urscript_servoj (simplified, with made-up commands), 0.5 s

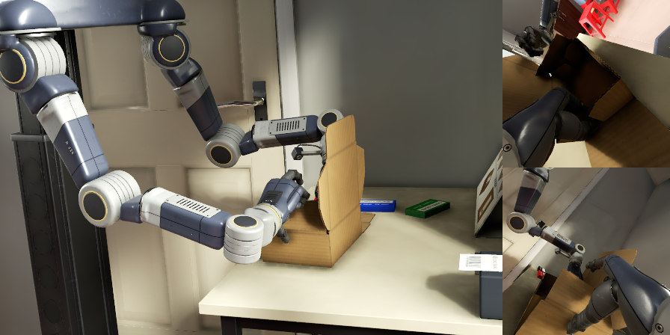R joints -8 32 9 44 89 -95 -103, 486 48 119, -7 85 -53, -4 53 85, 96, tips 15 -15 122, 23 105 125, 6 107 126, -10 40 67, -21 38 64. L joints 53 31 -48 75 60 -85 -98, 496 251 31, 26 2 -96, -7 100 0, 0, tips 19 -45 122, 22 -61 128, 3 -53 124, -10 -40 63, -22 -39 59. Torso joints 588. Base. Camera 1125 -1115 498, -52 83 -21, 85 51 -7
right: servoj([-0.1325, 0.5646, 0.1625, 0.7744, 1.5510, -1.6502, -1.8006])
right: rq_move(0)
right: set_thumb([0.015, -0.015, 0.122])
right: set_index([0.023, 0.105, 0.125])
right: set_middle([0.006, 0.107, 0.126])
right: set_ring([-0.010, 0.040, 0.067])
right: set_little([-0.021, 0.038, 0.064])
left: servoj([0.9334, 0.5343, -0.8374, 1.3121, 1.0534, -1.4773, -1.7093])
left: rq_move(255)
left: set_thumb([0.019, -0.045, 0.122])
left: set_index([0.022, -0.061, 0.128])
left: set_middle([0.003, -0.053, 0.124])
left: set_ring([-0.010, -0.040, 0.063])
left: set_little([-0.022, -0.039, 0.059])
set_torso([0.588])
set_base([0.000, 0.000, 0.0000])

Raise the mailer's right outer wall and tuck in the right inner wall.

right: servoj([-0.1331, 0.5685, 0.1622, 0.7634, 1.5512, -1.6492, -1.8065])
right: set_thumb([0.015, -0.011, 0.124])
right: set_index([0.024, 0.098, 0.126])
right: set_middle([0.007, 0.100, 0.126])
right: set_ring([-0.010, 0.040, 0.066])
right: set_little([-0.021, 0.039, 0.060])
left: servoj([0.9283, 0.5312, -0.8399, 1.2761, 1.0497, -1.4675, -1.7205])
left: rq_move(254)
left: set_thumb([0.017, -0.057, 0.117])
left: set_index([0.022, -0.059, 0.129])
left: set_middle([0.004, -0.041, 0.119])
left: set_ring([-0.010, -0.040, 0.067])
left: set_little([-0.021, -0.039, 0.060])
